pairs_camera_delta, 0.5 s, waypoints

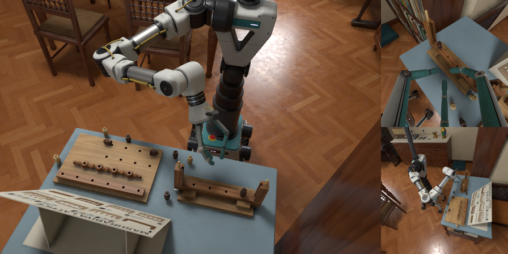R 81 106 998, 30 89 34, -95 30 5, 32, tips 0 -22 199, 19 11 200, -19 11 199. Base. Camera 1758, 5 -63 -77

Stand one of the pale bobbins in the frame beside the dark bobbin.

position x=-89 y=-40 z=+75 rotation rx=-1.8 ry=+6.1 rz=+3.0 grip=+1 thumb thumb_x=+0 thumb_y=+1 thumb_z=+0 index index_x=+0 index_y=-1 index_z=+0 middle middle_x=+0 middle_y=-1 middle_z=+0 | base forward=+0 left=+0 turn_left=+0.0
